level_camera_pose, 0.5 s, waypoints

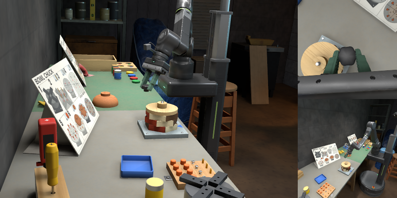R 9 352 1377, -37 86 -35, -69 0 73, 33. Base. Camera 527, 1 28 96, 100 -5 0
R502588594463586465431500573033 B500500500

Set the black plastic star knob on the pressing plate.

R519590582465586464428500569000
